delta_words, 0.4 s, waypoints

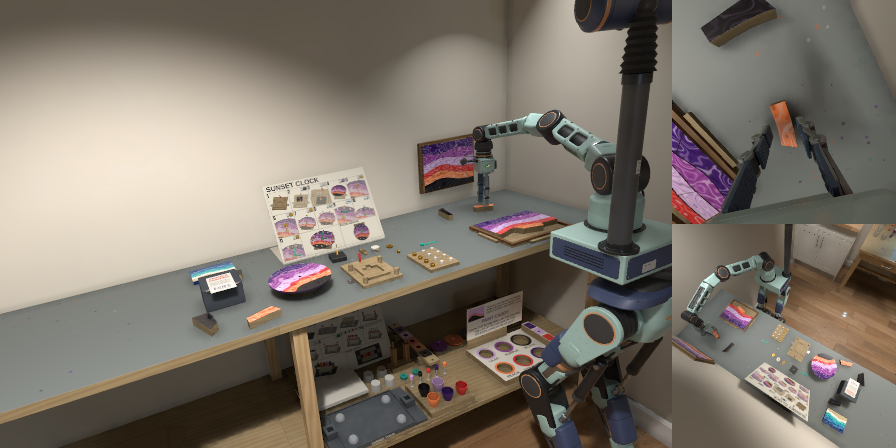R 577 593 1851, 0 100 -1, -5 1 100, 43. Base. Camera 648, -3 33 94, 99 11 0

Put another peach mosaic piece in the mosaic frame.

R down 15 near 1 B500500500
